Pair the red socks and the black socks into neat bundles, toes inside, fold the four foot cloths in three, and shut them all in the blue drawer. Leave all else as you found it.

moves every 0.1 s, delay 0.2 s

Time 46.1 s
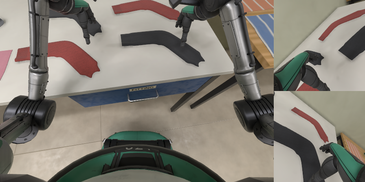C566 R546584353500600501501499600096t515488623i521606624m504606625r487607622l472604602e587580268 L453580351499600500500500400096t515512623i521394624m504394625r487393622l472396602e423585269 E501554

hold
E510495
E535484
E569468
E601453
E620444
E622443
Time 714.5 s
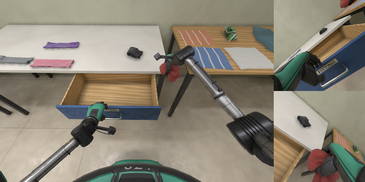C552 R545614380500600509504491600014t515528625i522556626m504557625r488550622l472552609e584583276 L457641322501595530498530405030t515476625i521430626m504430625r488430622l472428609e402590219 E500549

L508475514485500500500
L508476517486500500500
L508477519486500500500
L509479521487500500500
L509481523488500500500
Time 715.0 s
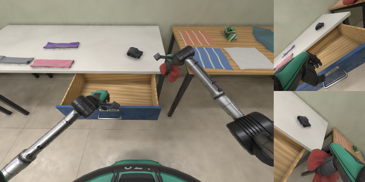C552 R545615380500600509504491600014t515528625i522556626m504557625r488550622l472552609e584583276 L461627330500600501499501400030t515476625i521430626m504430625r488430622l472428609e405593239 E500549

L508483523489499500500
L507485522490499500500e516495537
L507487520492500500500e511491535
L505489518493500500500e510491529
L504492514494500500500e510494521
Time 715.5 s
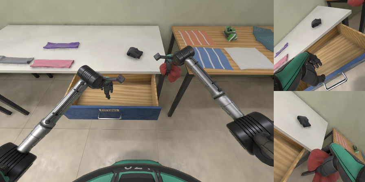C552 R545615380500600509504491600014t515528625i522556626m504557625r488550622l472552609e584583276 L465620341499599483500483401030t515476625i521430626m504430625r488430622l472428609e413591259 E500549

L503495508
L501498502
hold
hold
hold
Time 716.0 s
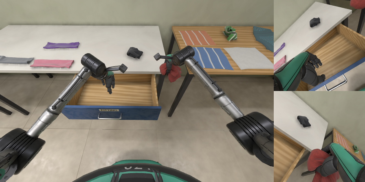C552 R545615380500600509504491600014t515528625i522556626m504557625r488550622l472552609e584583276 L466618343499598479500479402030t515476625i521430626m504430625r488430622l472428609e416590265 E500549

hold
L500501501
L499501501
hold
hold
hold
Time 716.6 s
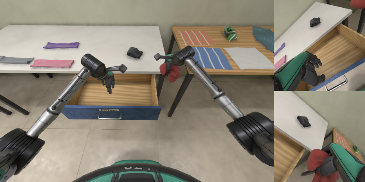C552 R545615380500600509504491600014t515528625i522556626m504557625r488550622l472552609e584583276 L465618344500598479500479402030t515476625i521430626m504430625r488430622l472428609e416590265 E500549

B501501500
B505504500
B511510499
L499501501 B519517499
B526524498
B532528498
B535532497
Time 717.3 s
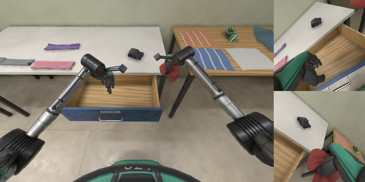C552 R545614380500600509504491600014t515528625i522556626m504557625r488550622l472552609e581583279 L465618344499598480500480402030t515476625i521430626m504430625r488430622l472428609e414590268 E500549

B538534497
B539535497
B538534498
B535532498
B532529498
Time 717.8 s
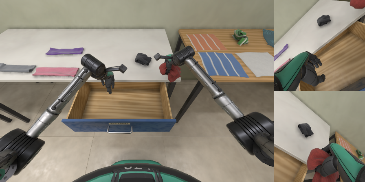C552 R545615380500600509504491600014t515528625i522556626m504557625r488550622l472552609e582583278 L465618344500598479500479402030t515476625i521430626m504430625r488430622l472428609e414590267 E500549

B527524498
B521518499
B513512499
B506506499
hold
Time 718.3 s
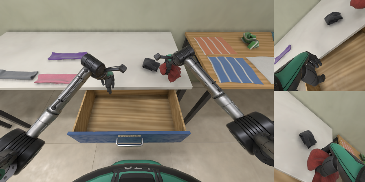C552 R545615379501600508503492600014t515528625i522556626m504557625r488550622l472552609e584583276 L466619343500598479500479402030t515476625i521430626m504430625r488430622l472428609e416590265 E500549

hold
hold
hold
hold
hold
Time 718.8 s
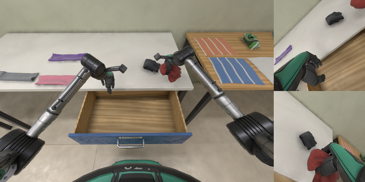C552 R545615380500600509504491600014t515528625i522556626m504557625r488550622l472552609e583583277 L465618344499598479500479402030t515476625i521430626m504430625r488430622l472428609e416590265 E500549

hold
R498499494
R496500489
R495500485499499500500
R494500483
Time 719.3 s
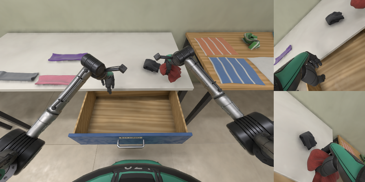C552 R544615377500600509504491600014t515528625i522556626m504557625r488550622l472552609e584584275 L465618344500598479500479402030t515476625i521430626m504430625r488430622l472428609e416590265 E500549

R493500481
R493501480499500500500
R493501479498499500500
R492501478
R492502477498499500500
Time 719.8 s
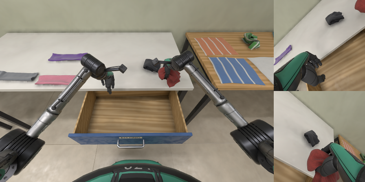C552 R541615369500600508503492600014t515528625i522556626m504557625r488550622l472552609e587586270 L465618344500598479500479402030t515476625i521430626m504430625r488430622l472428609e416590265 E500549

R492503478
R493503479499499500500
R493504479498499500500
R494504479498499500500
R494506480498499500500
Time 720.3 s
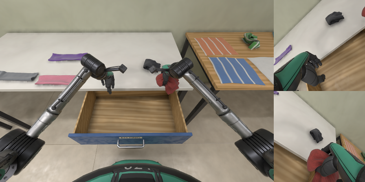C552 R537616357500600506501494600014t515528625i522556625m504557625r488550622l472552609e589589264 L465618344500598479500479402030t515476625i521430626m504430625r488430622l472428609e416590265 E500549

R494510481
R494514481498500500500
R495520481498500500500
R495525483498500500500
R496528487e502503489
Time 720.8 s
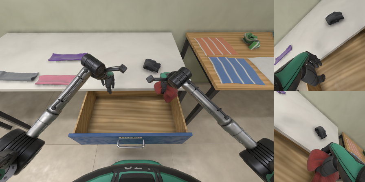C552 R534623346500600502500498600014t515528625i522556625m504557625r488550622l472552609e590592257 L465618344500598479500479402030t515476625i521430626m504430625r488430622l472428609e416590265 E500549

R497529490498500500500
R499528494
R499526498
R500525500
R500525500
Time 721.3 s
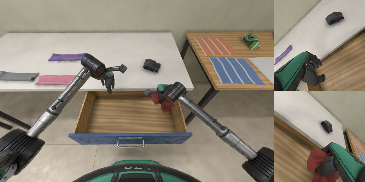C552 R533637341500600500500500600014t515528625i522556625m504557625r488550622l472552609e590594253 L465619344500598479500479402030t515476625i521430626m504430625r488430622l472428609e416590265 E500549

R500524500
R499523500
R499523499
R500522499
R500521500
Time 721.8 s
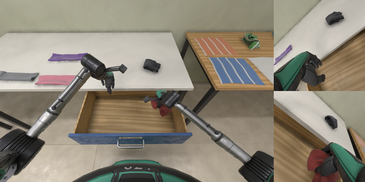C552 R532650342500600500500500600014t515528625i522556625m504557625r488550622l472552609e587596251 L465619344500598479500479402030t515476625i521430626m504430625r488430622l472428609e416590265 E500549

R500519500
R500517500
R500516500
R500514500
R500511499
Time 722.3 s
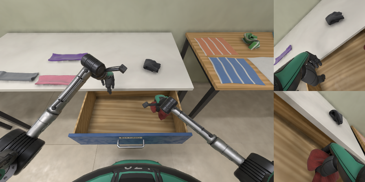C552 R533660341500600500500500600014t515528625i522556625m504557625r488550622l472552609e584597250 L465619344500598479500479402030t515476625i521430626m504430625r488430622l472428609e416590265 E500549

R500506500
hold
R500500500
hold
hold
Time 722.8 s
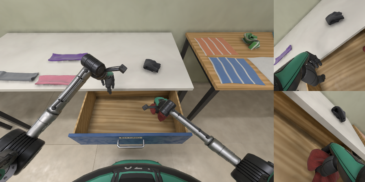C552 R532665341500600500500500600014t515528625i522556625m504557625r488550622l472552609e583598250 L465619344500598479500479402030t515476625i521430626m504430625r488430622l472428609e416590265 E500549

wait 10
R500502501
R500506502
R500509504
R500510505
R499511505
R499513506
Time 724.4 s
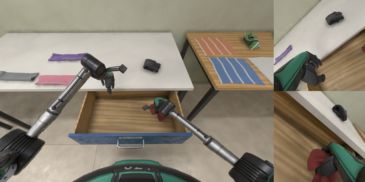C552 R533668343500600500500500600014t515528625i522556625m504557625r488550622l472552609e582598251 L465619344500598479500479402030t515476625i521430626m504430625r488430622l472428609e416590265 E500549

R500514506
R500514507
R500513507
R499512507
R500512507
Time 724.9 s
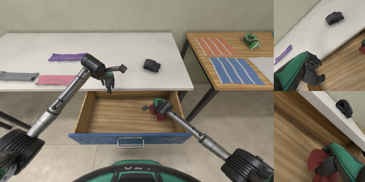C552 R532676347500600500500500600014t515528625i522556625m504557625r488550622l472552609e577599254 L465619344500598479500479402030t515476625i521430626m504430625r488430622l472428609e416590265 E500549

R500510506
R500508505
R500506504
R500504503
R500501501
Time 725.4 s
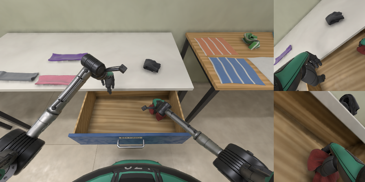C552 R532681349500600500500500600014t515528625i522556625m504557625r488550622l472552609e573599257 L465619344500598479500479402030t515476625i521430626m504430625r488430622l472428609e416590265 E500549

hold
hold
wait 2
R500501500
hold
R500502499
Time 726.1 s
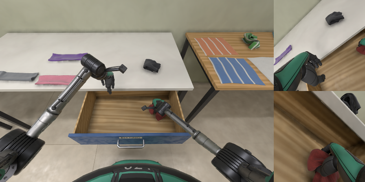C552 R532681350500600500500500600014t515528625i522556625m504557625r488550622l472552609e572599258 L465619344500598479500479402030t515476625i521430626m504430625r488430622l472428609e416590265 E500549

R500502499
hold
hold
hold
hold
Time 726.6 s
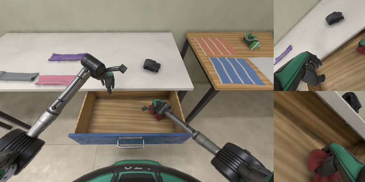C552 R532682349500600500500500600014t515528625i522556625m504557625r488550622l472552609e572599258 L465619344500598479500479402030t515476625i521430626m504430625r488430622l472428609e416590265 E500549

hold
Rt500503500r499500500
Rt500493502i500510503m499511503r498512503l497511502
Rt500476501i500531503m499526503r499530504l495531502
Rt500468500i499544499m500543500r498549499l499541497
Rt500471497i499535496r501536498l503535492
Rm500520497r502519497
Rm500507498r502508497l502509496
Rr501505498l501504498
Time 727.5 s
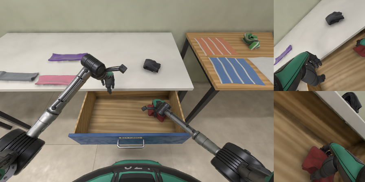C552 R532682349500600500500500600092t515494625i521601626m504600627r486599624l471597606e572599258 L465619344500598479500479402030t515476625i521430626m504430625r488430622l472428609e416590265 E500549

hold
Rl500502499
hold
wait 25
R500494500t500497499i500505498m500503499r500503500l500503498e506498501 L500499500502500500500
R500488500 L500499499503500500500
